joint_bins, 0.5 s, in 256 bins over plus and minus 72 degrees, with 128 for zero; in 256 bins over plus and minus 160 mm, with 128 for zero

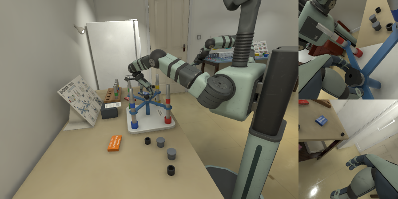R joints 157 54 39 119 68 0 -20, 476 -322 222, -1 0 -100, 97 -26 -1, 64, tips 12 0 105, 20 77 105, 5 77 106, -9 34 55. L joints 119 5 16 53 -8 -102 -147, 525 162 165, -1 0 -100, 96 27 -1, 53, tips 13 -7 104, 20 -72 105, 5 -72 105, -9 -34 55. Torso joints 593. Base. Camera -149 755 521, 68 -62 -40, -69 -72 -5

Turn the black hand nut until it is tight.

128 128 128 128 128 128 128 205 128 128 128 128 128 128 128 128 128 128 128 128 141 165 157 168 166 188 184 168 128 128 128 128 128 128 128 128 128 128 128 128 128 128 128 128
